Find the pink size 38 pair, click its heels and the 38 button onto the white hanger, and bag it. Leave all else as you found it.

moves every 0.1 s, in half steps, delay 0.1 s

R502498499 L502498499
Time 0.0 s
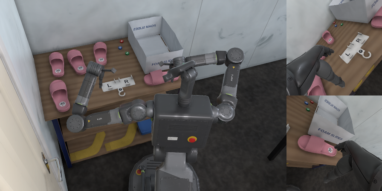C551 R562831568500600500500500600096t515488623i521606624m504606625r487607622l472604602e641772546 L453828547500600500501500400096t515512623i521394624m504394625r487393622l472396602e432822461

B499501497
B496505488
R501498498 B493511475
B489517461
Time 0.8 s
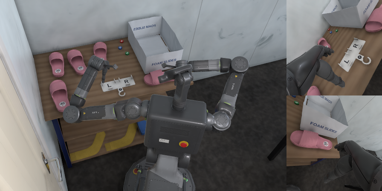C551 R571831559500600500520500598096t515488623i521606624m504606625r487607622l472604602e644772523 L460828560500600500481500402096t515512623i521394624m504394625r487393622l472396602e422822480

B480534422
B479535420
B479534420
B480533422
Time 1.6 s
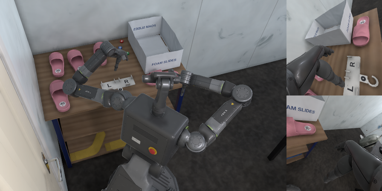C551 R584831537500600500558500581096t515488623i521606624m504606625r487607622l472604602e636772473 L483828583500600499442500418096t515512623i521394624m504394625r487393622l472396602e416821526

B490515465
B494509478
B497504490
hold
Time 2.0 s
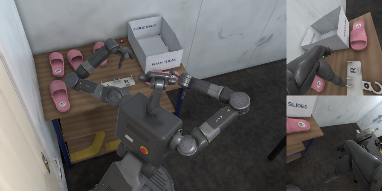C551 R585831532500600500564500577096t515488623i521606624m504606625r487607622l472604602e633772465 L488828586500600499436500423096t515512623i521394624m504394625r487393622l472396602e417821534

hold
hold
hold
L512492499500494500500
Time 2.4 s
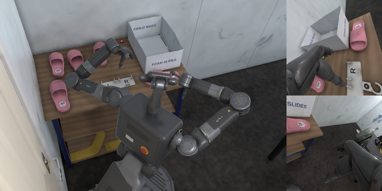C551 R586831532500600500564500577096t515488623i521606624m504606625r487607622l472604602e633772465 L488828586500600499437500423096t515512623i521394624m504394625r487393622l472396602e417822533

L529484500500486500500
L555472504500476500500
L574464507500468500500
L591464508502460499500
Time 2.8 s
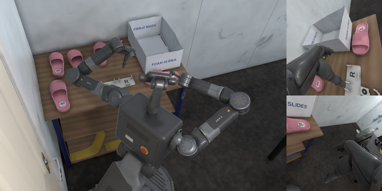C551 R586831532500600500564500577096t515488623i521606624m504606625r487607622l472604602e633772465 L497823587500600499448499414096t515512623i521394624m504394625r487393622l472396602e420811541

L598470509502454499500
L604480509500450500500
L608486510500448500500
L610494509500448500500e620382561
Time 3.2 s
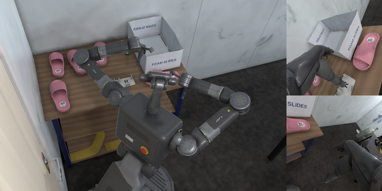C551 R586831532500600500564500577096t515488623i521606624m504606625r487607622l472604602e633772465 L517819589500600499479499402096t515512623i521394624m504394625r487393622l472396602e435785555

L608498510502450499500e632404551
L604504509501452498500e636428542
L593514508501456498500
L574538505502464499500
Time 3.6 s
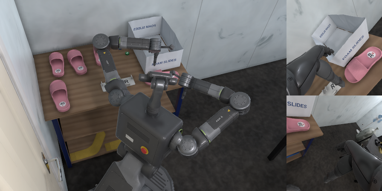C551 R586831532500600500564500577096t515488623i521606624m504606625r487607622l472604602e633772465 L538821592500600500511500401096t515512623i521394624m504394625r487393622l472396602e461769563

L552560502502476499500
L532584502500484500500
L516594500499492498500
L510600499500496500500e530540521
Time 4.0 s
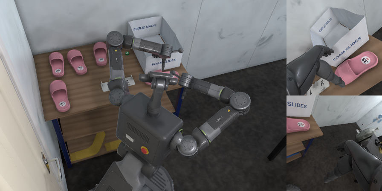C551 R586831532500600500564500577096t515488623i521606624m504606625r487607622l472604602e632772465 L546839593500600500524500403096t515512623i521394624m504394625r487393622l472396602e474771567

L506590498502498499500
L503570497
L503550495
L501524496
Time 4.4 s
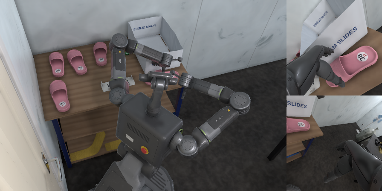C551 R586831533500600500564500577096t515488623i521606624m504606625r487607622l472604602e632772465 L546851593500600501525501403096t515512623i521394624m504394625r487393622l472396602e478777570

L499508498
hold
hold
hold
hold
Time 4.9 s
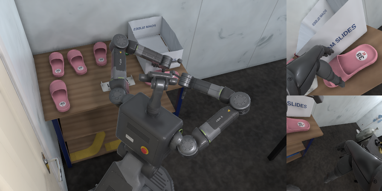C551 R586831532500600500564500577096t515488623i521606624m504606625r487607622l472604602e633772465 L546853593500600501525501403096t515512623i521394624m504394625r487393622l472396602e478777570

L501496498
L501494496
hold
L501494496
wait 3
L499504498500498500500
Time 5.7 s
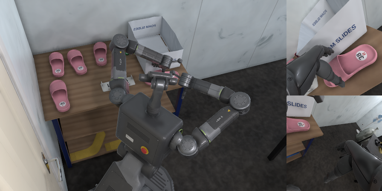C551 R586831532500600500564500577096t515488623i521606624m504606625r487607622l472604602e633772465 L546852593500600501525501403096t515512623i521394624m504394625r487393622l472396602e478777570

L499512498
L499524498
L500530500
L499530498498500501500
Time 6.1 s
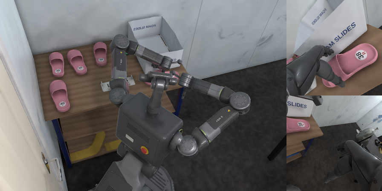C551 R586831532500600500564500577096t515488623i521606624m504606625r487607622l472604602e633772465 L546856593500600500526501403096t515512623i521394624m504394625r487393622l472396602e479779570

L501524498
L501512498
hold
hold
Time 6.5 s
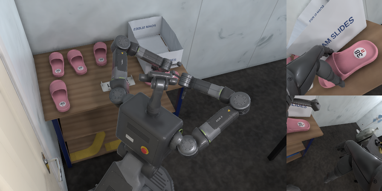C551 R586831532500600500564500577096t515488623i521606624m504606625r487607622l472604602e632772465 L546860593500600499526500403096t515512623i521394624m504394625r487393622l472396602e480780571

hold
Lt500496501i500505501m500505500r500505500l500503502
hold
Li500505501m500505500r500505500l500503502
Lt500493500i500506500m500505500r500505500l500504502
Lt500494500m500505500r500505500
Lt500494500i500499500m500505500r500505500l500503502
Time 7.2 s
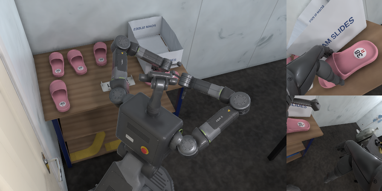C551 R586831532500600500564500577096t515488623i521606624m504606625r487607622l472604602e632772465 L546860593500600499526500403088t515505624i521402625m504402625r488401622l472401605e480780571

Lt500500501i500498500m500505500r500505500
Lt500493501i500505501m500501500r500506500l501504502
Lt500484501i500511501m500504500l501504502
Lt500475501i500514501m500505500
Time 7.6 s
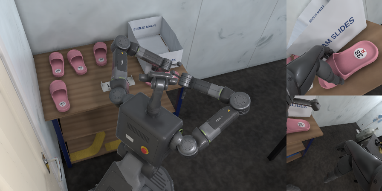C551 R586831532500600500564500577096t515488623i521606624m504606625r487607622l472604602e632772465 L546860593500600499526500403085t516503624i521403625m504403625r488406621l473406607e480780571

Lt500474501i500513501m500506500r500503500
Lm500506500l500501500
L499492496i499513501
L499482496m500506500r500504500
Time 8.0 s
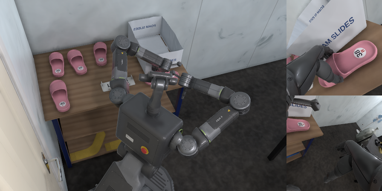C551 R586831532500600500564500577096t515488623i521606624m504606625r487607622l472604602e633772465 L546860593500600499526500403079t515498625i521405625m504404625r487407621l473408608e480780571

L496466493
L490454486502502499500
L478452471500508500500t500480499i500513501m500506500r500505501l500501501e461488492
L458462453500514500500
